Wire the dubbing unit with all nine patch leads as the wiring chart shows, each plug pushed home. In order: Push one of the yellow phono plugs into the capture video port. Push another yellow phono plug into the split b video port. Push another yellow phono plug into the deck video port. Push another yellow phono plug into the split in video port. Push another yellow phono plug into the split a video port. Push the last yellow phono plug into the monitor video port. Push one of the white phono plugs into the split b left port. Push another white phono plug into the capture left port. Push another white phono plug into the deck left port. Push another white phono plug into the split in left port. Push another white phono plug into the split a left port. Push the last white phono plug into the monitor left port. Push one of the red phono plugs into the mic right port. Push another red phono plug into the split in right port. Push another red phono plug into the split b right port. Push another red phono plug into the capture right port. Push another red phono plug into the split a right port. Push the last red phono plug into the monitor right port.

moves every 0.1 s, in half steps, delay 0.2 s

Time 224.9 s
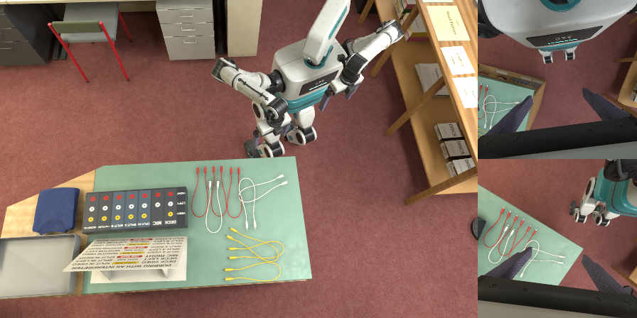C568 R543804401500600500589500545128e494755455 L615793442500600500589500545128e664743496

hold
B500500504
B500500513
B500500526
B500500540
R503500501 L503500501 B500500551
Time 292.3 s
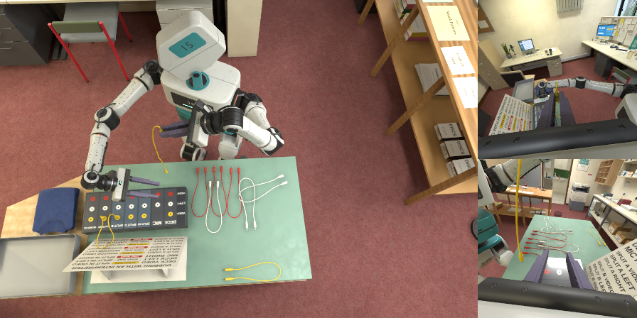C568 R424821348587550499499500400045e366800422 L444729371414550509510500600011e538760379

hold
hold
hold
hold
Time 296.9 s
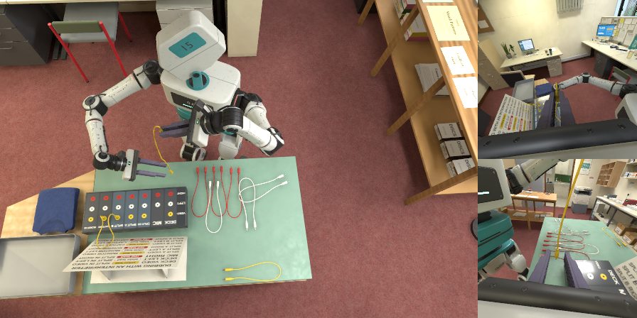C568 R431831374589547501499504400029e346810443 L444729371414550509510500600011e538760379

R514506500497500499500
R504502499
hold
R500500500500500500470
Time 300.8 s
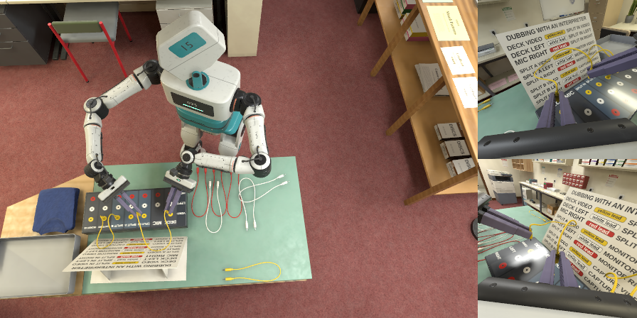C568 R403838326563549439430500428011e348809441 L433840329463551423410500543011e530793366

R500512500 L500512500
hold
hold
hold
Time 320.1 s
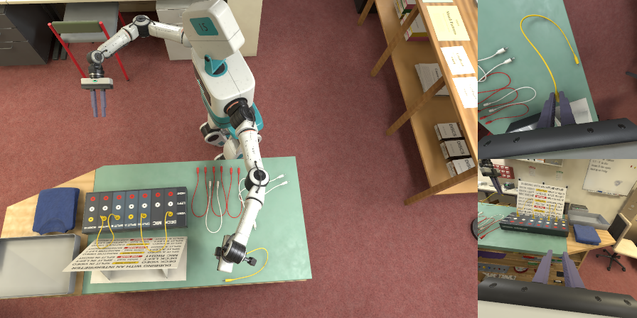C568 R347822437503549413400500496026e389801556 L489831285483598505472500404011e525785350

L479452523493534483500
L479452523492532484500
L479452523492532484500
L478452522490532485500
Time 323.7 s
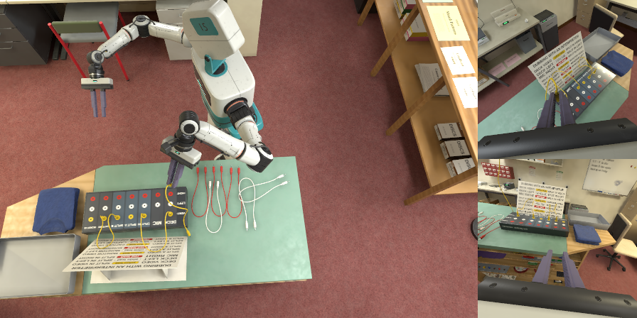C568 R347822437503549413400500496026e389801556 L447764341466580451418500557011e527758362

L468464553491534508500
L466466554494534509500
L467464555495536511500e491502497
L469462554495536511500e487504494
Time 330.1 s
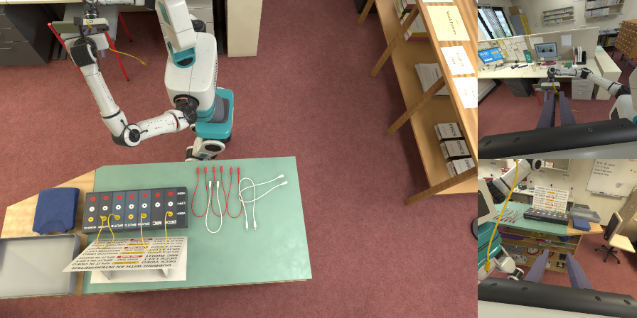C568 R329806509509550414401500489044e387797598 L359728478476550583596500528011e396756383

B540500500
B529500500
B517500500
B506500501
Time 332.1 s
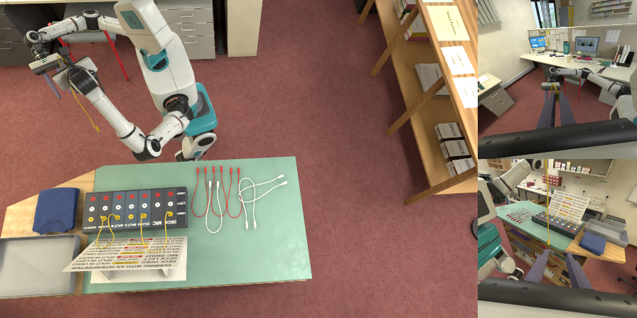C568 R314806448549550428417500444044e321797550 L355728435439550562571500570011e437756368

B500500581
B500500581
B500500581
B500500580
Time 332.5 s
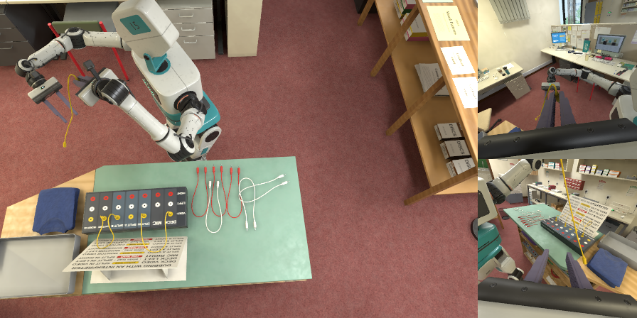C568 R331806416567550445437500423044e309797519 L374728414424550542548500587011e467756372

B500500578
B500500575
B500500573
B500500570
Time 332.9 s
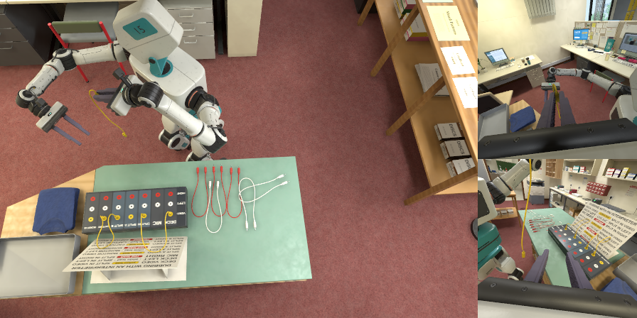C568 R352806392578550463457500410044e306797488 L394728402416550522526500597011e494756384

B500500565
B500500560
B500500555
B500500550
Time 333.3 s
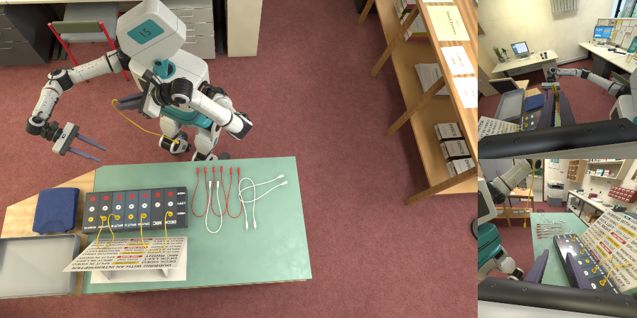C568 R373806377584550480477500403044e309797461 L413728395413550505505500600011e515756398

B500500544
R498500501 L498500501 B500500538
B500500531
B500500524
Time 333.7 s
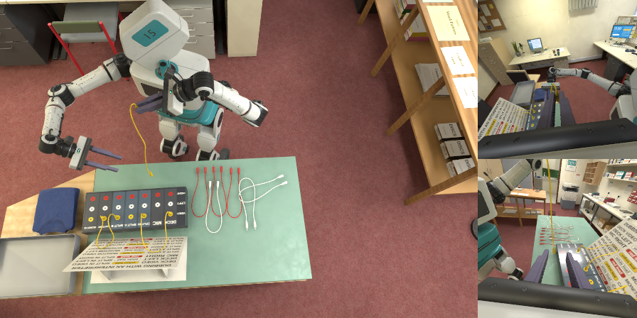C568 R388806370586550491489500401044e314797444 L425728393413550494493500600011e527756410

R497500499 B500500517
L497500499 B500500510
B502500504
R498500501 B513500500
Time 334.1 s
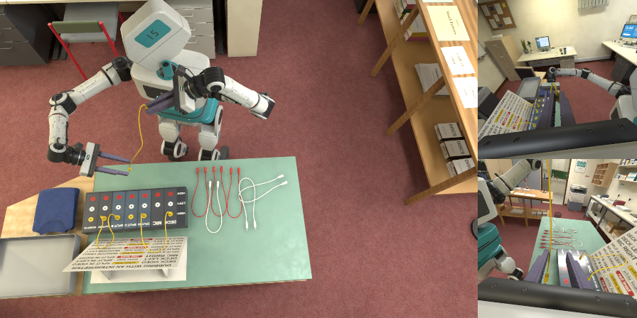C568 R396806367587550497496500400044e317797437 L431728393414550488486500599011e531755415

B528500500
B539500500
L499504491502502499500 B542500501
L500500500 B535500501
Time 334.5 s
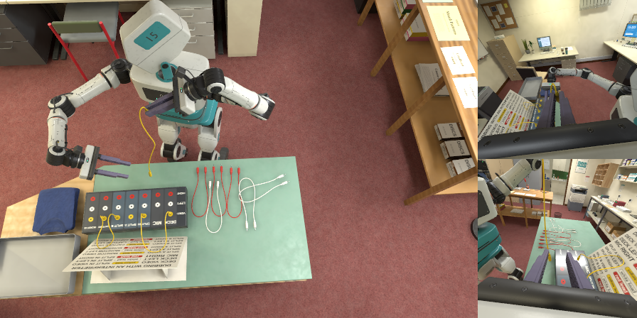C568 R394806357587550496496500400044e314797427 L429728382414550487485500599011e529755405

B519500500
hold
hold
hold
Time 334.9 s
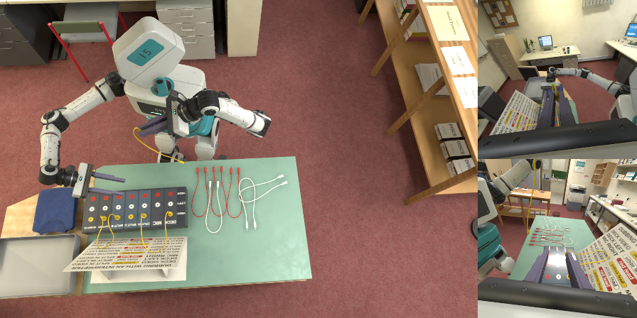C568 R392806346587550497496500400044e312797417 L427729371414550489486499599011e526755395

hold
hold
hold
hold
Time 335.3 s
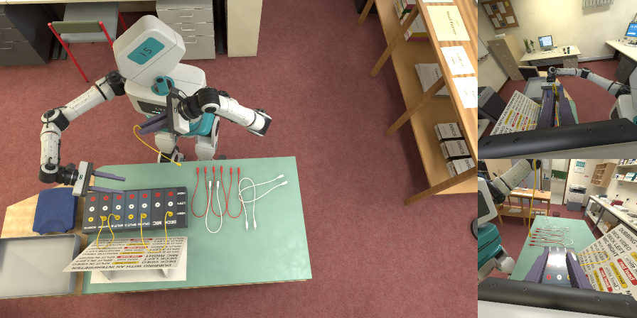C568 R392806348587550497496500400044e312797418 L427728373414550488486500599011e527755396

hold
hold
hold
hold
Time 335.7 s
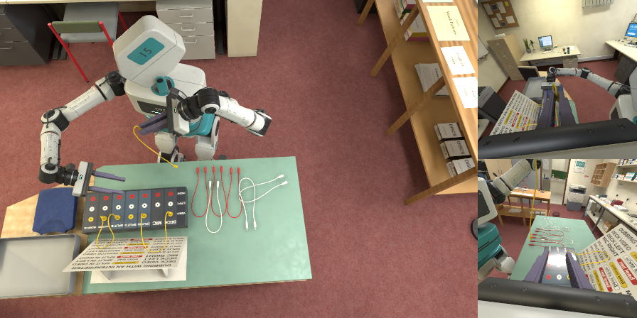C568 R392806348587550497496500400044e312797417 L427728373414550488486500599011e526755396

hold
hold
hold
hold
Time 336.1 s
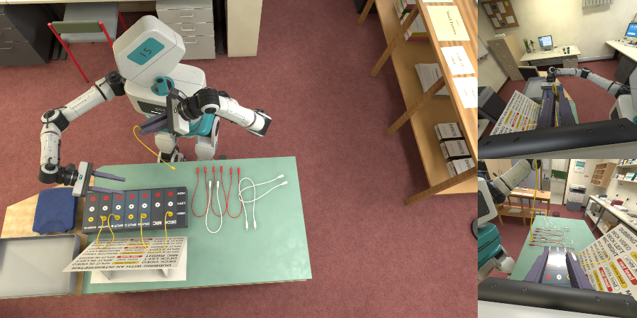C568 R392806348587550497496500400044e312797417 L427728373414550488486500599011e526755395

hold
hold
hold
hold
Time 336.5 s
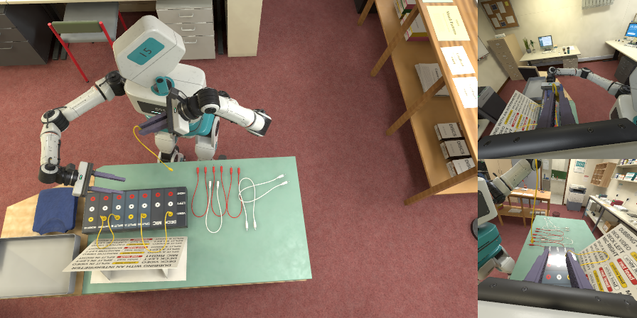C568 R392806348587550497496500400044e312797417 L427728373414550488486500599011e526755395

hold
hold
hold
hold
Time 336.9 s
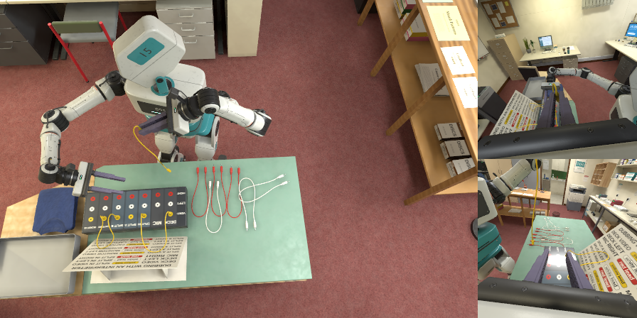C568 R392806348587550497496500400044e312797417 L427728373414550488486500599011e526755395

hold
hold
hold
hold
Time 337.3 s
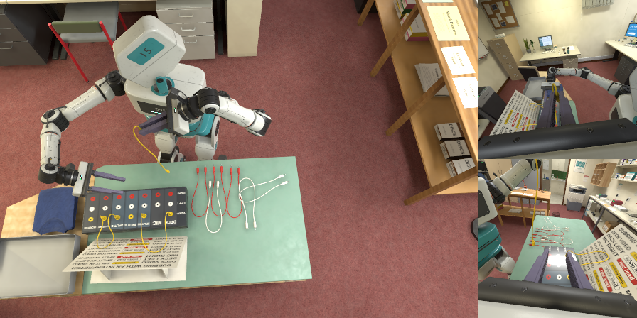C568 R392806348587550497496500400044e312797417 L427728373414550488486500599011e526755395

hold
R512502499
R526508500
R539524498
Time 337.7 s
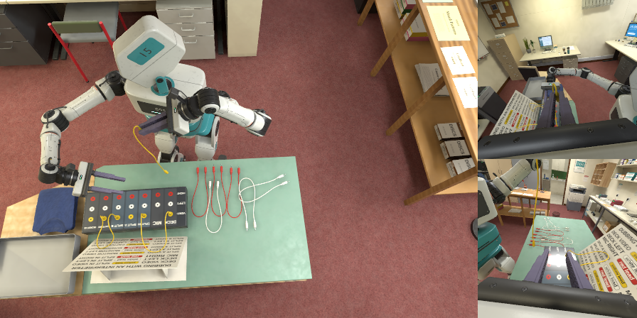C568 R392806348587550497496500400044e313797417 L427728373414550488486500599011e526755395

R547538498
R540550500
R529554500
R519542499
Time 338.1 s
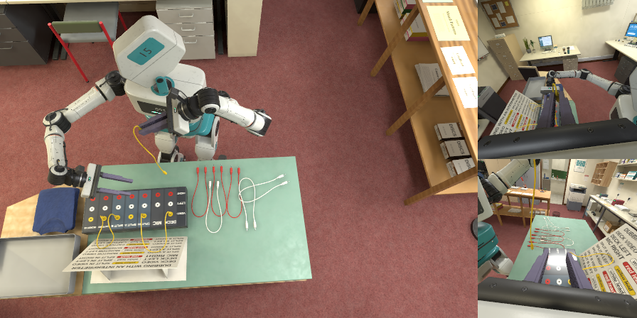C568 R402814347587550497496500400044e314801415 L427728373414550488486500599011e526755395

R512528499
R504514499
R502504499
R502500499
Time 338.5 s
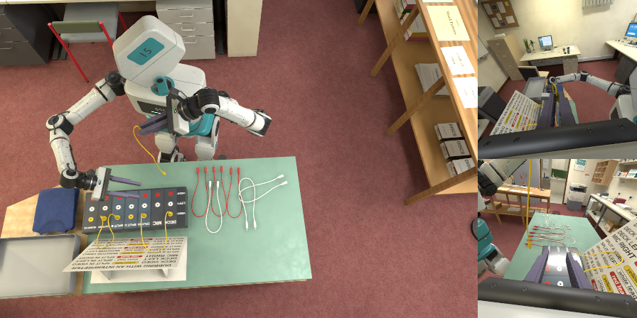C568 R405821347587550497496500400044e315804415 L427728373414550488486500599011e526755395

hold
hold
hold
hold
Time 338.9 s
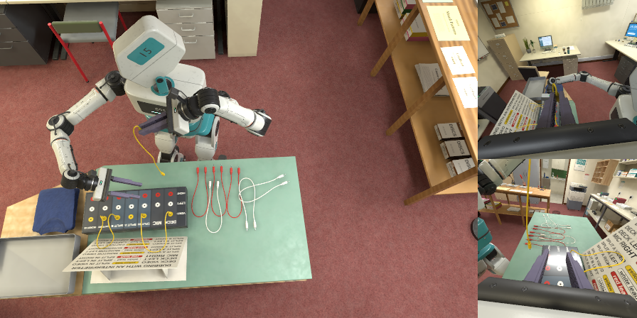C568 R405821347587550497496500400044e315804415 L427728373414550488486500599011e526755395

hold
hold
hold
hold
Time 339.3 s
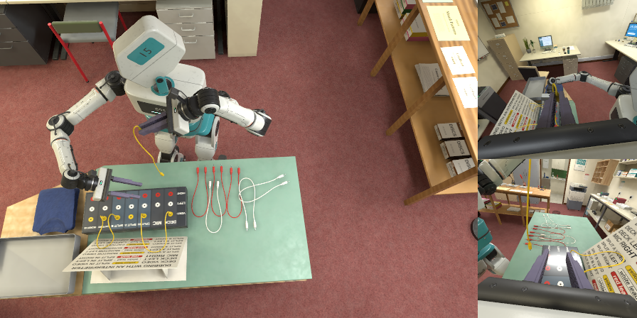C568 R405821347587550497496500400044e315804415 L427728373414550488486500599011e526755395

hold
hold
hold
hold
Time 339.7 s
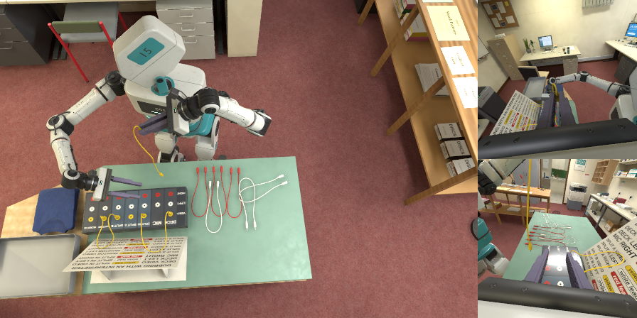C568 R405821347587550497496500400044e315804415 L427728373414550488486500599011e526755395

hold
hold
hold
hold
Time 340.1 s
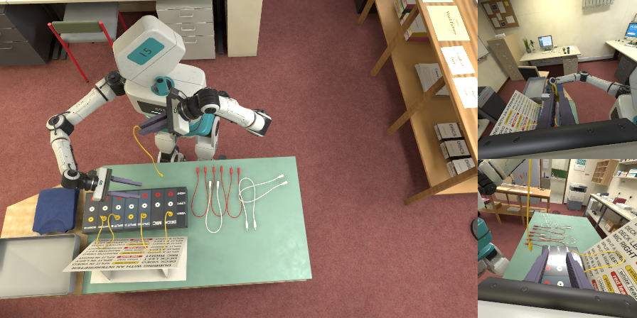C568 R405821347587550497496500400044e315804415 L427728373414550488486500599011e526755395

hold
hold
hold
hold
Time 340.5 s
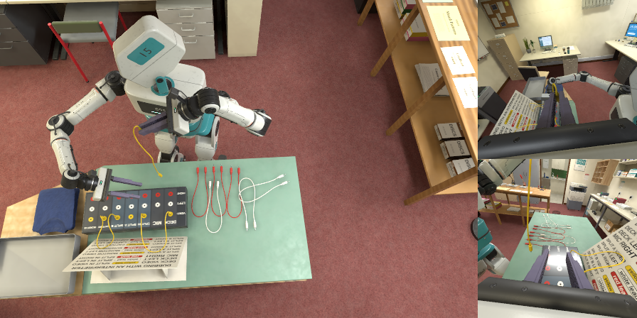C568 R405821347587550497496500400044e315804415 L427728373414550488486500599011e526755395

R502504513
R505510530501500497500
R512516550503500493500
R516520568504500492500
R521522575504500492500e464518548
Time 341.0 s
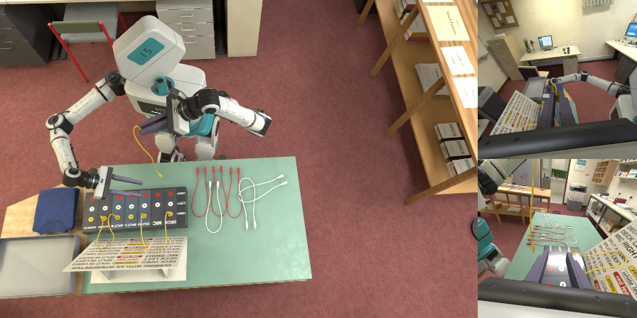C568 R406822352587549497496500400044e311807419 L427728373414550488486500599011e526755395

R523522571503500491500e469514544
R523520552503498493500
R520516530502498496500
R516512513
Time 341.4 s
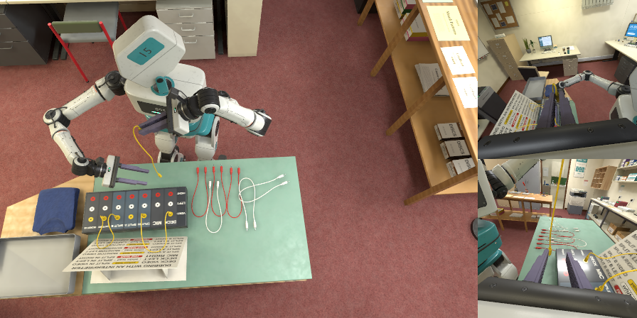C568 R411827367590543498496503400044e305810428 L427728373414550488486500599011e527755395

R511506505
R506504501
hold
hold
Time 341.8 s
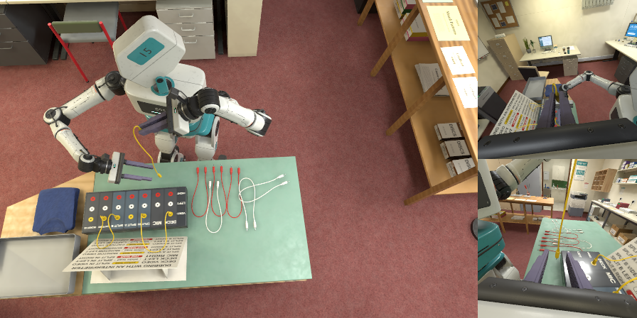C568 R414829370591542498496504400044e305811428 L427728373414550488486500599011e527755395

hold
hold
R507502500500500500496
R516508499500500500489
R525514498498500501500
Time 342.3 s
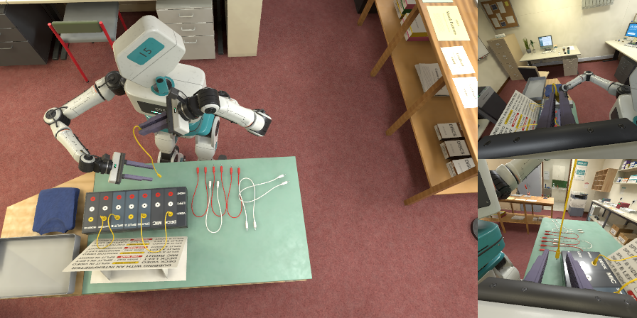C568 R415829370591542498497504400044e305811427 L427728373414550488486500599011e527755395

R528516496498500501486
R527512497498500501500
R519508497
hold
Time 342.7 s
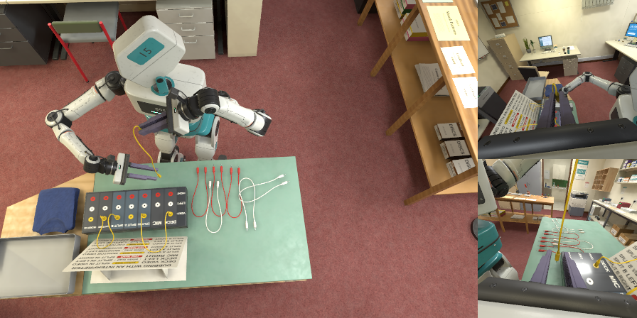C568 R421832369590543498497503400030e308813424 L427728373414550488486500599011e527755395

R502502499
R500500500500502500470
hold
hold
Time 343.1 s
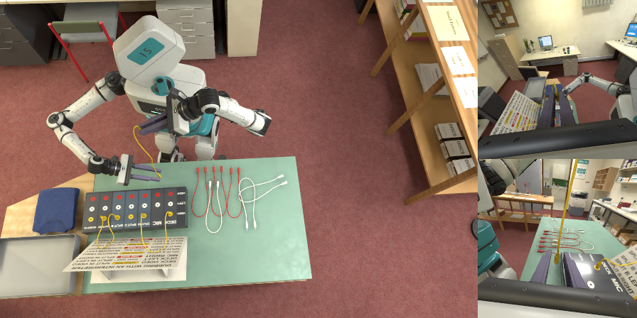C568 R422833369590543498496503400020e308813424 L427728373414550488486500599011e527755395

hold
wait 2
R487498492500502500500 L492510491500496500500
R474494479498504501500 L481520479500492500500
R455488465498508501500 L467536462500488500500
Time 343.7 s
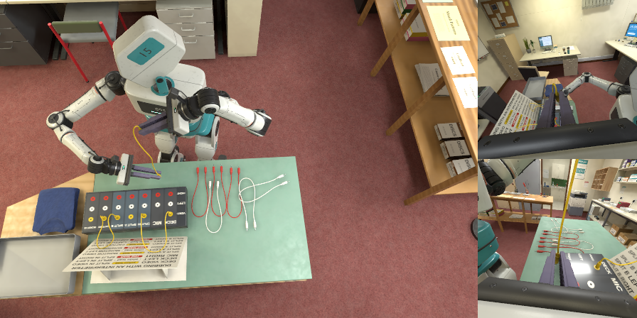C568 R421833369590543497496503400011e308813424 L427728373414550488486500599011e527755395

R440484453501512502500 L456548448500484500500
R430480445501516502500 L449556441500480500500
R425478442499516503500 L445560436500478500500
R423478441499516503500 L444560437498478501500
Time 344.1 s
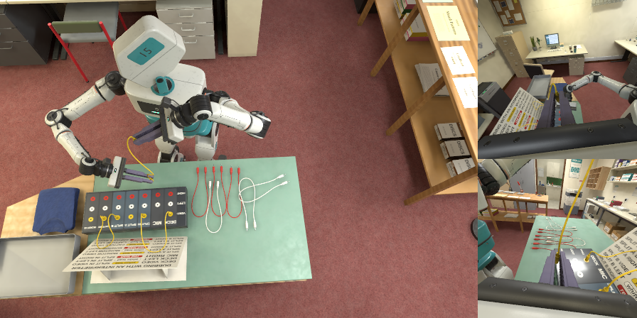C568 R410830360589544491488503401011e306811427 L419737363416550479475500597011e525757393

R423480441498516501500 L445560436498478501500
R425482442498518501500 L446562437500478500500e475494491
R425482442499518503500e497480502 L449564438500476500500
R427484445499518503500 L459570441498476501500
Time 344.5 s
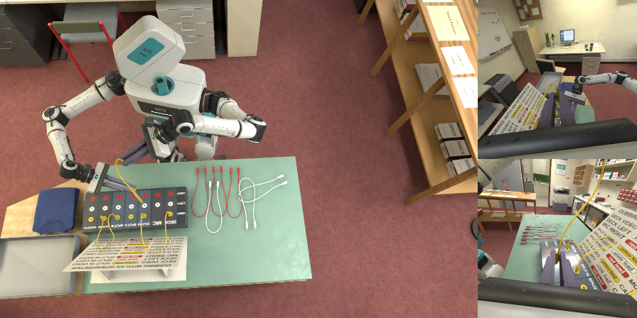C568 R393825347587545479476502403011e304809429 L406751349421550465459500591011e520757389

R431488447499518503500 L469576446498476501500
R434494448501518502500 L480586451500474500500
R436498451501520502500 L488592457500474500500
R439500452499520503500 L491594458500474500500
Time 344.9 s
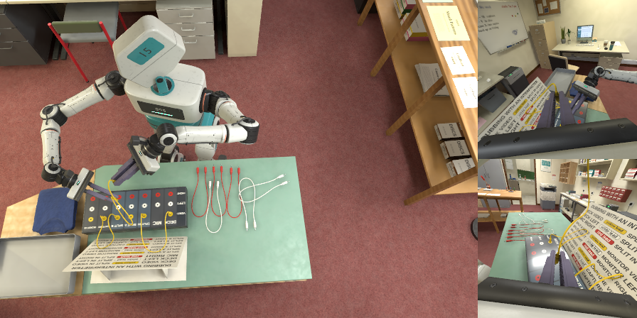C568 R375822334582546467462502408011e304806428 L397770335430550449441500581011e514757387

R439498452499520503500 L491594461500472500500
R436498451499520503500 L490594459500472500500
R436500451499520503500 L491594458500474500500e454510478
R437500453501520502500 L492594459500474500500e450516475
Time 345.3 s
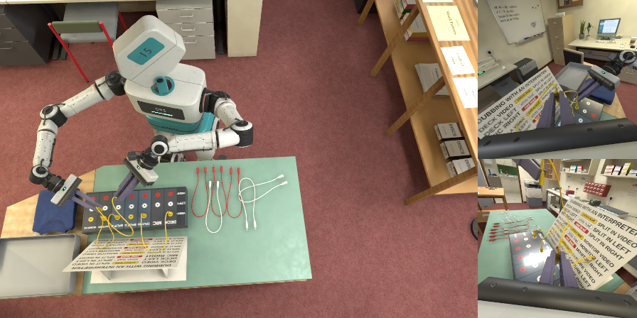C568 R363822324576547456450501414011e305804427 L395789327440550437428500569011e508758383

R439500454501520502500 L492594462500474500500e445526472
R442504459499520503500 L492592467498474501500e442534471
R447510470499518503500 L489590476498476501500e443538473
R465524497499514503500 L487584502500484500500e447536478
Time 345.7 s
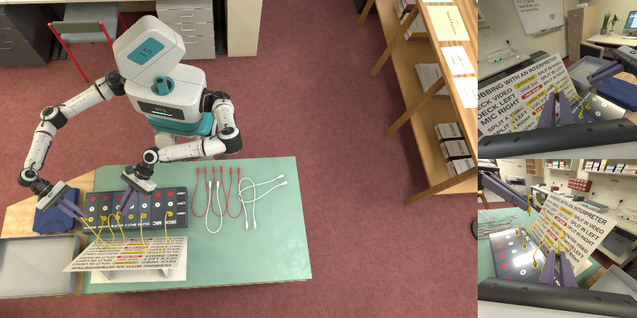C568 R349822314569549446438501422011e307803424 L393810318454550427415500553011e496763377

R483542525501508502500 L483580525500490500500e453532483
R498560544500504500500 L481576544e460530486
R506568549 L480574547500498500500
R507564536 L489566534
